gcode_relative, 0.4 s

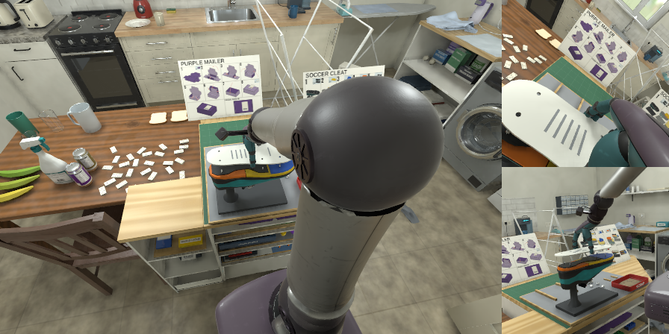R 508 -32 254, 1 0 -100, 99 -14 1, 88, tips 16 -4 125, 24 98 126, 6 100 125, -10 43 56, -22 42 51. Base. Camera 14 129 783, 62 -20 -76, -31 -95 0

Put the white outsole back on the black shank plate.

G91 G1 X-1.9 Y0.1 Z-14.6 A-0.1 B-0.6 C0.0 S73.6
